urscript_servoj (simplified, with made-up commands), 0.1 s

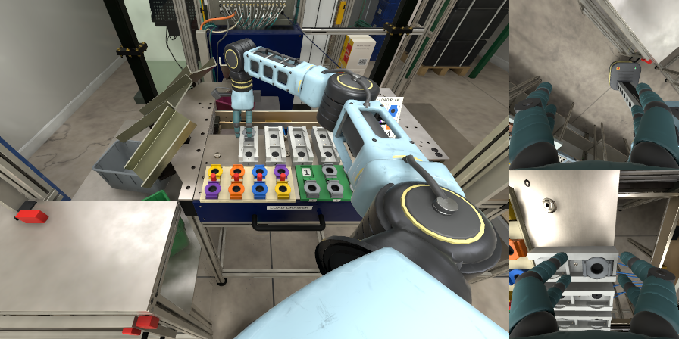R joints 86 50 -83 58 86 -92 49, 571 -417 68, -1 1 -100, 74 -67 -2, 72, tips 19 -44 131, 19 44 131, -19 44 131, -19 -43 131. L joints 8 145 1 69 -39 115 -102, 328 465 448, 0 0 -100, 0 -100 0, 112, tips 19 66 131, 19 -66 131, -19 -66 131, -19 66 131. Torso joints 706. Base. Head -42 48. Camera 112 -52 504, 49 -45 -75, -67 -74 0
right: servoj([1.4952, 0.8784, -1.4451, 1.0060, 1.5040, -1.6127, 0.8574])
right: rq_move(91)
right: set_thumb([0.019, -0.044, 0.131])
right: set_index([0.019, 0.044, 0.131])
right: set_middle([-0.019, 0.044, 0.131])
right: set_ring([-0.019, -0.043, 0.131])
left: servoj([0.1362, 2.5272, 0.0252, 1.2121, -0.6777, 2.0081, -1.7746])
left: rq_move(0)
left: set_thumb([0.019, 0.066, 0.131])
left: set_index([0.019, -0.066, 0.131])
left: set_middle([-0.019, -0.066, 0.131])
left: set_ring([-0.019, 0.066, 0.131])
set_torso([0.706])
set_base([0.000, 0.000, 0.0000])
set_head([-0.7316, 0.8395])

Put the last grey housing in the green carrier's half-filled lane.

right: servoj([1.4906, 0.8642, -1.4472, 0.9844, 1.4937, -1.5956, 0.8488])
right: set_ring([-0.019, -0.044, 0.131])
left: servoj([0.1364, 2.5271, 0.0251, 1.2119, -0.6772, 2.0090, -1.7745])
set_head([-0.7303, 0.8383])
